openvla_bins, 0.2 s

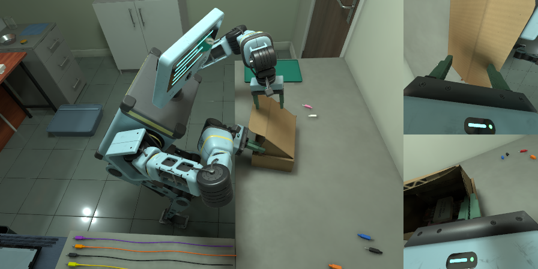R 233 56 999, 93 36 3, -28 77 -58, 1. L 262 -113 993, 28 66 70, -93 -1 38, 80. Base. Camera 927, -9 -64 -76

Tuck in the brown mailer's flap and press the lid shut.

128 128 128 128 128 128 0 128 137 140 125 139 120 186 128 128 128
